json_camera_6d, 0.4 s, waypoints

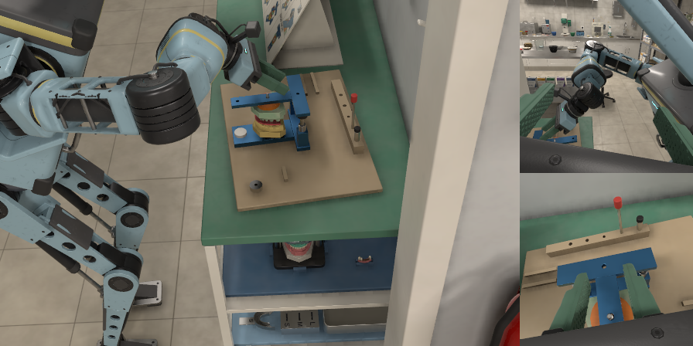R 42 -190 1370, 80 35 49, 14 69 -71, 37. L -146 -582 1369, -11 75 -65, -96 8 26, 110. Camera 990, -6 -71 -70
{"right": {"position": [0.042, -0.190, 1.370], "rotation": [0.586, -0.635, -0.503, 0.135, 0.689, -0.712], "gripper": 0.037}, "left": {"position": [-0.146, -0.582, 1.369], "rotation": [-0.252, -0.653, -0.714, -0.961, 0.084, 0.263], "gripper": 0.110}}

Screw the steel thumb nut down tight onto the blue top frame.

{"right": {"position": [0.026, -0.172, 1.324], "rotation": [0.739, -0.604, -0.297, 0.235, 0.645, -0.728], "gripper": 0.040}, "left": {"position": [-0.146, -0.582, 1.369], "rotation": [-0.252, -0.653, -0.714, -0.961, 0.084, 0.262], "gripper": 0.110}}
